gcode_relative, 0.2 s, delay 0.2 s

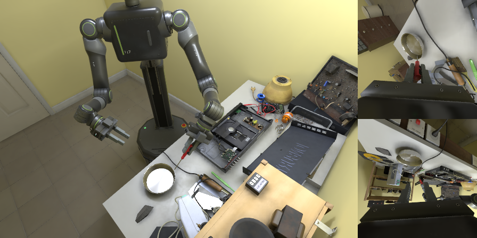R 598 -50 191, 34 79 -51, -94 27 -19, 35. L 656 230 159, 41 -57 -71, 8 80 -59, 16. Camera 1127 253 846, -70 -6 -72, 0 100 -9

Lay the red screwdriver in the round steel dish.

T1 G91 G1 X0.2 Y-0.3 Z-0.1
T2 G91 G1 X2.4 Y-16.4 Z-7.4 A-13.2 B12.3 C13.2 S0.3
